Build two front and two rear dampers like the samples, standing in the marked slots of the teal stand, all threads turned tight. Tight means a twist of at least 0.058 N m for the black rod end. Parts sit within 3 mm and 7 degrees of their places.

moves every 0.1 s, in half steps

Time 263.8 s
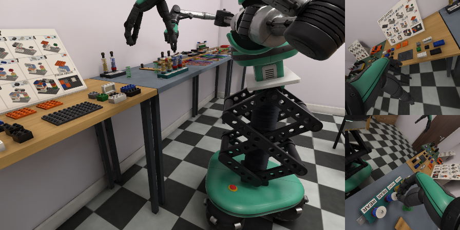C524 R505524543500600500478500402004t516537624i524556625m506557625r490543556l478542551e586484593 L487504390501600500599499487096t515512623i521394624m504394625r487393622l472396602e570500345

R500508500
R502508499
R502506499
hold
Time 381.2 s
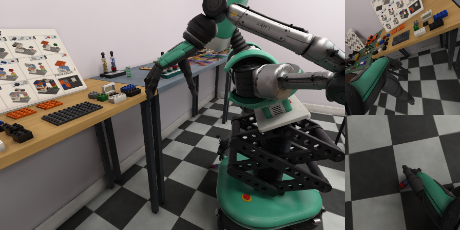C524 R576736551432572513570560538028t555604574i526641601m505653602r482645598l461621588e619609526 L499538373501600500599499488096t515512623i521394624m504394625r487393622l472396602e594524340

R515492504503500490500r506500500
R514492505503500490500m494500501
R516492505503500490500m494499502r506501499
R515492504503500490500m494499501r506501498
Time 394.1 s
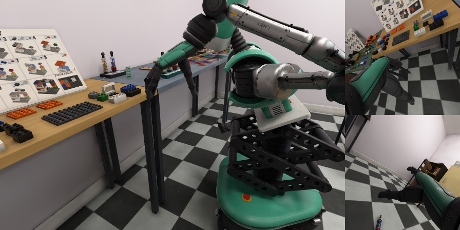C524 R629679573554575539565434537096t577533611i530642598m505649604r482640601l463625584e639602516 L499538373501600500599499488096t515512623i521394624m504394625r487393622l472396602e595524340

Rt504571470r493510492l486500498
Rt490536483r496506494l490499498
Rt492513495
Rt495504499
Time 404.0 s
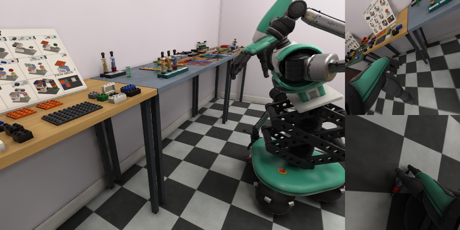C524 R660743573457583464572555542049t568587587i534646593m505657598r477648593l450624582e689610567 L570538418500600500599499488096t515512623i521394624m504394625r487393622l472396602e665524386

hold
hold
hold
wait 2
R500496503
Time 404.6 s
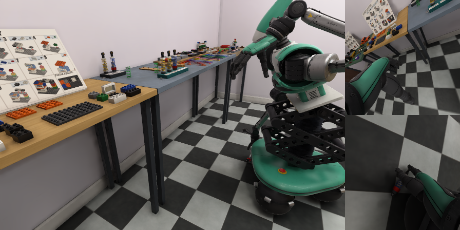C524 R660742573457583464572556542049t568587587i534646593m505657598r477648593l451624582e690610567 L570538418500600500599499488096t515512623i521394624m504394625r487393622l472396602e665524386

R499490506
R502486509
R503486508
R506488505
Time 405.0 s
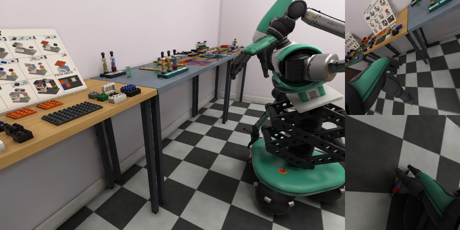C524 R660740575457583464572555542049t568587587i534646593m505657598r477648593l450624582e693609567 L570538418501600500599499488096t515512623i521394624m504394625r487393622l472396602e665524386

R506488505
R505492504
R503496500
hold
hold
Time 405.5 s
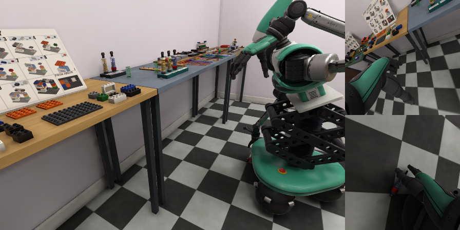C524 R661738575457583465572555542049t568587587i534646593m505657598r477648593l450624582e696608568 L570538418501600500599499488096t515512623i521394624m504394625r487393622l472396602e665524386

R500500503 B499501500
R496500508 B498503500
R492500513 B495505500
R490498517 B493507500
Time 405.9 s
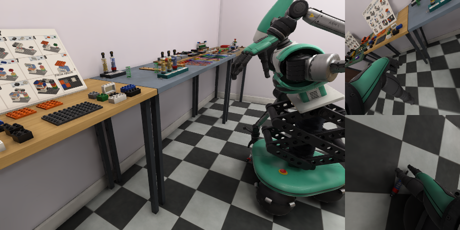C524 R661738575457583465572555542049t568587587i534646593m505657598r477648593l450624582e696608567 L570538416501600500599499488096t515512623i521394624m504394625r487393622l472396602e665524385

R491498522 B492509500
R490498523 B492510500
R490500520 B492509500
R490500517 B493507500
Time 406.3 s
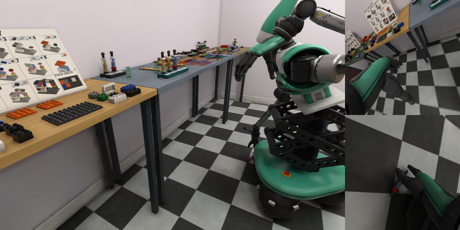C524 R661738575457583465572555542049t568587587i534646593m505657598r477648593l450624582e696608565 L572538411501600500599499488096t515512623i521394624m504394625r487393622l472396602e667524380

R494500512 B495504500
hold
hold
R500500500
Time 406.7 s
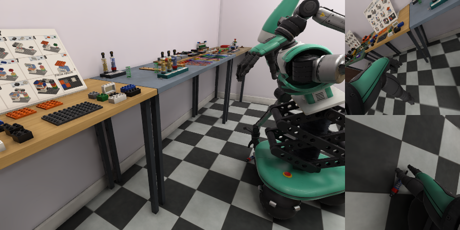C524 R661738575457583464572555542049t568587587i534646593m505657598r477648593l450624582e696608564 L573538411501600500599499488096t515512623i521394624m504394625r487393622l472396602e668524379

hold
Re499502486
Re499504478
R500502497
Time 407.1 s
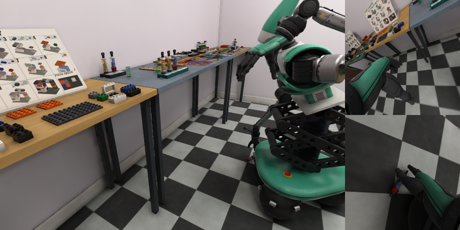C524 R661738575457583465572556542049t568587587i534646593m505657598r477648593l450624582e696609562 L573538411500600500599500488096t515512623i521394624m504394625r487393622l472396602e668524379

R500504497
R496506495
R496506495
R495506496500498500500
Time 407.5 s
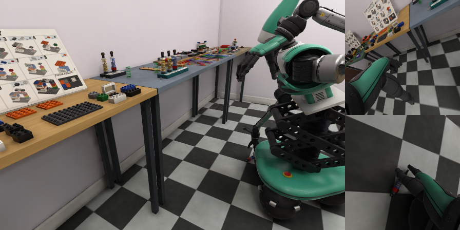C524 R661740574457583464572555542049t568587587i534646593m505657598r477648593l450624582e694609561 L573538411501600500599499488096t515512623i521394624m504394625r487393622l472396602e668524379

R495506496
R496506495
R496506495
R496506498
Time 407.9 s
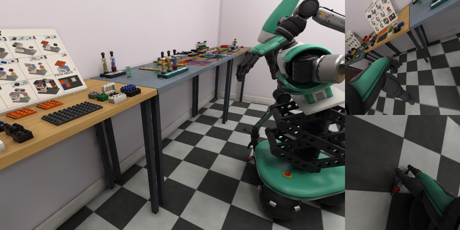C524 R660741574457583464572555542049t568587587i534646593m505657598r477648593l450624582e692610561 L573538411500600500599499488096t515512623i521394624m504394625r487393622l472396602e668524379

R496506498
R498508497
R498508497
R499508498
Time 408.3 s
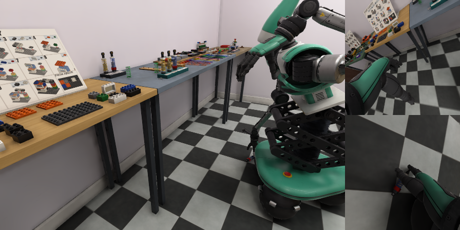C524 R659743573457583464572555542049t568587587i534646593m505657598r477648593l450624582e689611561 L573538411500600500599499488096t515512623i521394624m504394625r487393622l472396602e668524379

R500508500
R499508498
R499508498
R500508500
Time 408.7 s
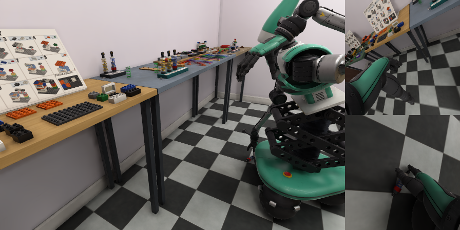C524 R659745573457583464572556542049t568587587i534646593m505657598r477648593l450624582e685611561 L573538411500600500599499488096t515512623i521394624m504394625r487393622l472396602e668524379

R498508501500498500500
R500508500
R499508498
R500508500
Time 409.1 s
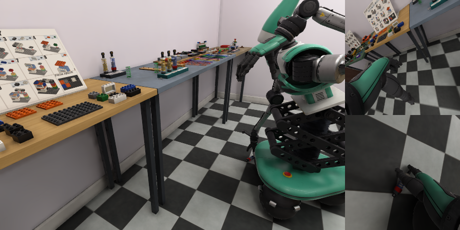C524 R659746573457583464571556543049t568587587i534646593m505657598r477648593l450624582e680612561 L573538411500600500599499488096t515512623i521394624m504394625r487393622l472396602e668524379

R498508501
R499508498
R500506497
R502504499
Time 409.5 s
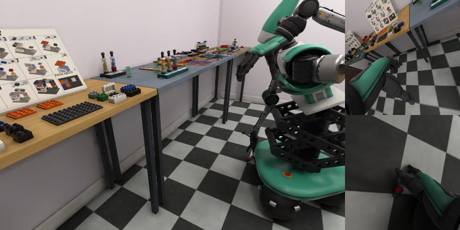C524 R659748573457583464571555543049t568587587i534646593m505657598r477648593l450624582e673612562 L573538411500600500599500488096t515512623i521394624m504394625r487393622l472396602e668524379

hold
R500500500m500501500
hold
hold
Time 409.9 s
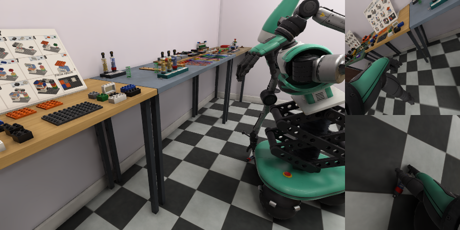C524 R659748573458583464572555543049t568587587i534646593m505656599r477648593l450624582e670612562 L573538411500600500599499488096t515512623i521394624m504394625r487393622l472396602e668524379

hold
Rm501502497
hold
hold
R502498499m501503496
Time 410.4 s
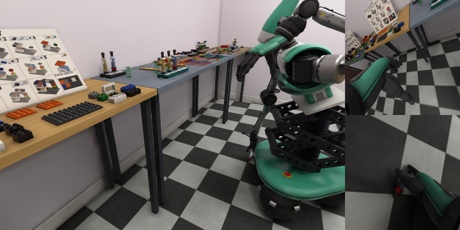C524 R659748573458583464572555543049t568587587i534646593m506656599r477648593l450624582e669612562 L573538411501600500599499488096t515512623i521394624m504394625r487393622l472396602e668524379

Rm501503495
R502496499
hold
R500498500m500501498
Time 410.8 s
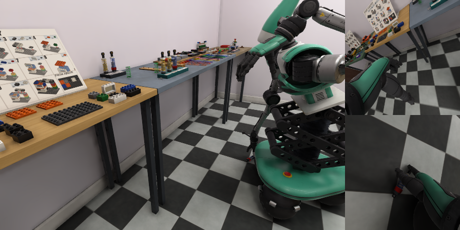C524 R659748573458583464571555543049t568587587i534646593m506657598r477648593l450624582e675612562 L573538411501600500599499488096t515512623i521394624m504394625r487393622l472396602e668524379

Rm499501499
hold
Rm500499502
Rt500502499i499500500m500499500
R500500500t498505496i497499502m500499501r501499501l501500500
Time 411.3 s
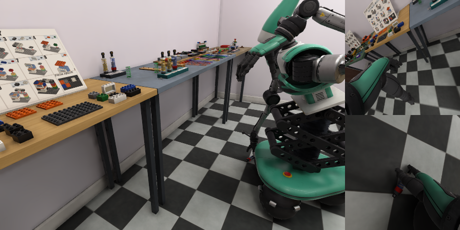C524 R659748573458583464571555543049t569588587i534646593m506656599r477648593l450624582e674612562 L573538411500600500599500488096t515512623i521394624m504394625r487393622l472396602e668524379

Rt493511491i494498502m499498502r502499501l503500501
Rt490513490i494498503m499498503r504498502l506500502
Rt491510493i496498502m499497503r504498503l507499503
Rt493506497m499498503l507499503
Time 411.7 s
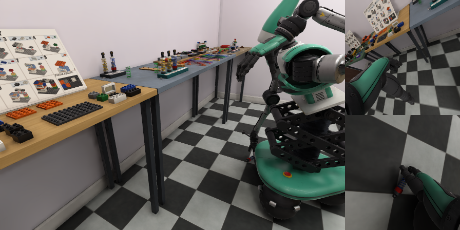C524 R659748573458583464571555543034t560600576i528644596m505655600r481646596l456623584e674612562 L573538411500600500599499488096t515512623i521394624m504394625r487393622l472396602e668524379

Rt495503499m499498503
Rm499498503
Rm500499501
Rt511494502i499499502m500500499
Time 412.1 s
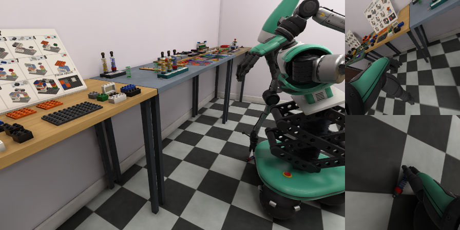C524 R659748573458583464571555543031t556603575i527643597m504655601r482645597l461623586e674612562 L573538411500600500599499488096t515512623i521394624m504394625r487393622l472396602e668524379

Rt528468515i497495505m500494504r501498501
Rt524433531i495490508m500489506r503494504l502501499
Rt492405539m500479508r504492504l506502499
Rt447397522i496492505m500479506r504489505l508502498
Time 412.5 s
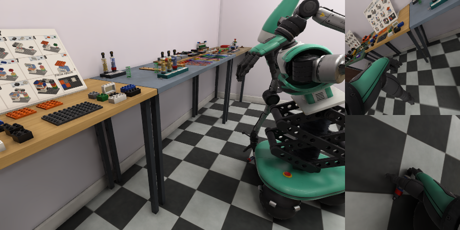C524 R659748573458583464572555543083t580542607i524635604m504645605r485639601l463624585e674612562 L573538411501600500599499488096t515512623i521394624m504394625r487393622l472396602e668524379

Rt437423501r503492503
Ri497497501m501494500
Rt480483490m502497500
Rt493494494i497499500
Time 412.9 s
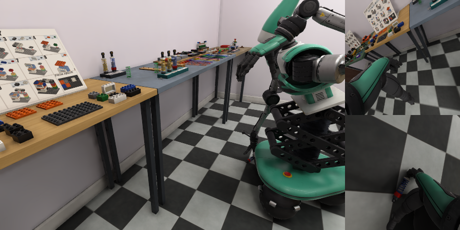C524 R659748573458583464571555543096t520467611i523630607m503631608r487631604l469624585e674612562 L573538411501600500599499488096t515512623i521394624m504394625r487393622l472396602e668524379

Rm502498501
hold
R500496500i497500500m503499501
R498494501500500497500
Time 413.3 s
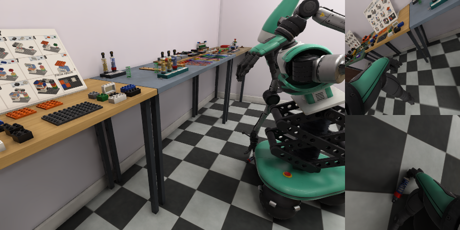C524 R659747573457583464571555543096t516464606i522629607m503630608r488631604l470624585e675612562 L573538411501600500599499488096t515512623i521394624m504394625r487393622l472396602e668524379

R497490500504500495500
R495484496507500492500i496500500
R496482495506500491500i496501500m504499501
R492482496507500492500
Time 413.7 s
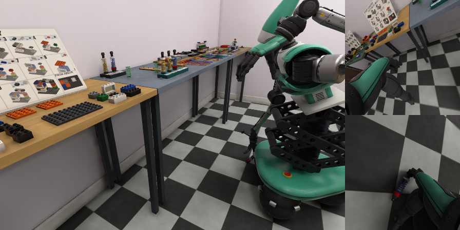C524 R658745572462586467574550545096t516464606i522629608m503630608r488631604l470624585e683612560 L573538411501600500599499488096t515512623i521394624m504394625r487393622l472396602e668524379

R492484496507500492500
R494484495505500494500i496500499
R492482496505500494500
R492482496507500492500m505499500
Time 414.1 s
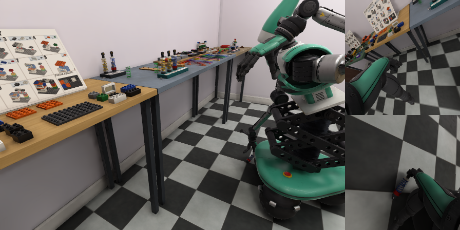C524 R657741572467590470577544547096t516464606i522629608m503630608r488631604l469624585e687611558 L573538411501600500599499488096t515512623i521394624m504394625r487393622l472396602e668524379

R489482496506500491500i495501499
R489482496504500492500
R489482496505500494500i495501499
R489482496505500494500m505498501
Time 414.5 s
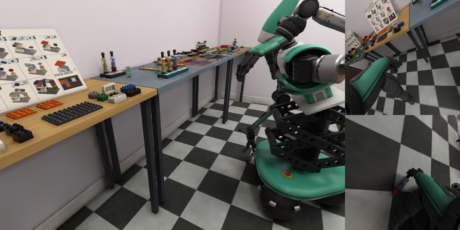C524 R655738571472592474579538548096t516464606i522630607m503631608r488631604l469624585e689611557 L573538411501600500599499488096t515512623i521394624m504394625r487393622l472396602e668524379

R486484495507500492500
R486486495507500492500i495500499m505497501
R485486494506500491500
R485484494504500492500i494500498
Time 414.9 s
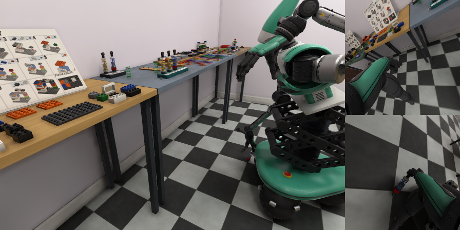C524 R652735570478595478581531550096t516464606i522630607m503631608r488631604l469624585e688612555 L573538411501600500599499488096t515512623i521394624m504394625r487393622l472396602e668524379

R488488494504500495500m506498501
R495492496505500496500m506498501
hold
R498498501
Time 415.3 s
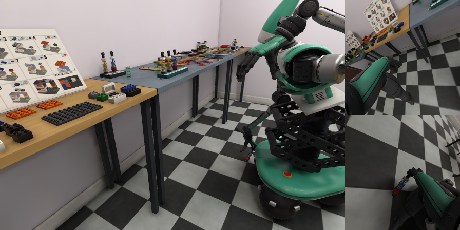C524 R651733570481596481582527551096t516464606i522629607m504631608r488631604l469624585e687612554 L573538411501600500599499488096t515512623i521394624m504394625r487393622l472396602e668524379

hold
Ri494502499m506497501
hold
Ri493502499
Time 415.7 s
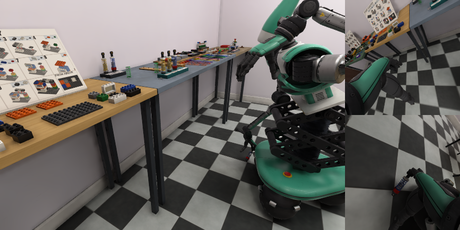C524 R650733570480596481582527551096t516464606i522630607m504630608r488631604l469624585e687612554 L573538411501600500599499488096t515512623i521394624m504394625r487393622l472396602e668524379

hold
hold
Rm506497502
hold
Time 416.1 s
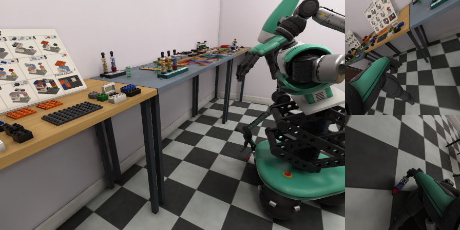C524 R650733570480596481582527551096t516464606i522630607m504630608r488631604l469624585e687612554 L573538411501600500599499488096t515512623i521394624m504394625r487393622l472396602e668524379

R499498498500500497500
R495496496i493500498
R488494494504500495500
R484492492504500492500m507497501
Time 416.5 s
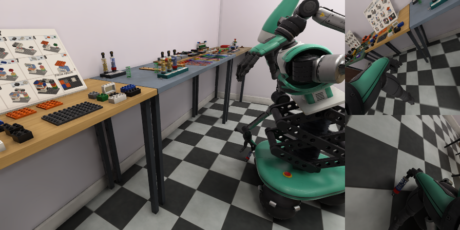C524 R650732569483597482583524551096t516464606i522629607m504630609r488631604l469624585e686612554 L573538411500600500599499488096t515512623i521394624m504394625r487393622l472396602e668524379

R481490492506500491500i492502498
R482490493506500491500
R482494493507500492500
R482496493507500492500
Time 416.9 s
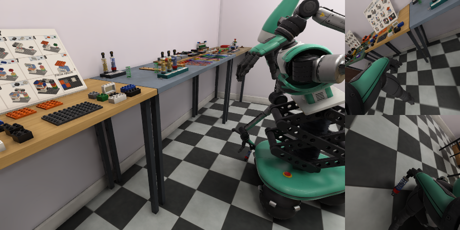C524 R646731568488598485584518552096t516464606i522630607m504630608r488631604l469624585e681613553 L573538411500600500599499488096t515512623i521394624m504394625r487393622l472396602e668524379

R481498492506500491500
R481498494507500490500
R480500493506500491500
R480500493507500492500
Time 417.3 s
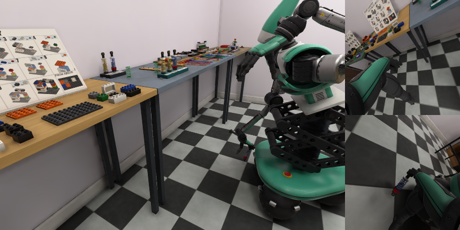C524 R642731567495599490585509552096t516464606i521630607m504630608r488631604l469624585e672613551 L573538411500600500599499488096t515512623i521394624m504394625r487393622l472396602e668524379

R481502492507500492500
R481502492506500491500
R486496495504500492500
R492488499i491502498
